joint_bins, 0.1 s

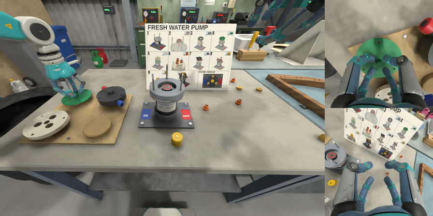R joints 63 68 -58 140 -135 81 12, 450 -215 287, 70 10 -71, -15 -95 -29, 40, tips 0 -27 123, 27 0 123, 0 27 123, -27 0 123. L joints 61 52 -74 65 -95 71 -38, 538 377 52, 0 -1 -100, 46 -89 0, 29, tips 0 21 123, 21 0 123, 0 -21 123, -21 0 123. Torso joints 533. Base. Head 1 42. Camera 160 1 313, 74 1 -67, 1 -100 0

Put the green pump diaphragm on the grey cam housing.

128 128 128 128 128 128 128 82 128 128 128 128 128 128 128 128 128 128 128 128 127 127 128 125 128 127 127 58 128 128 128 128 128 128 128 128 128 128 128 128 128 128 128 128 128 128
